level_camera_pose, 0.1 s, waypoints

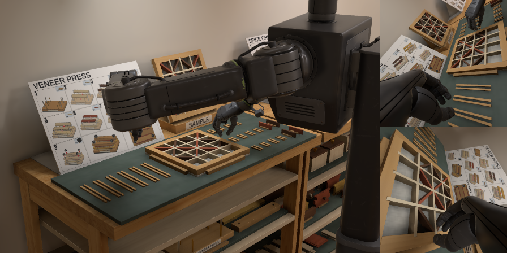R 115 634 1642, -6 95 30, -100 -5 -6, 11, tips 12 27 104, 19 52 105, 5 51 105, -8 33 56, -18 33 51. L -151 541 1382, 0 100 0, -2 0 -100, 13, tips 13 -27 105, 20 -52 106, 5 -52 105, -8 -34 56, -18 -33 50. Base. Camera 705, 0 35 94, 100 0 0
R529659661494595530400495494011t500500500i500500500m500500500r500500500l500500500 L462635595500600500498500400013t500500500i500500500m500500500r500500500l500500500 B500500500

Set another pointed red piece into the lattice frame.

R541657674489597523403495476012t500501500i500499500l501499500 L463635596499600501497501400013r500501500
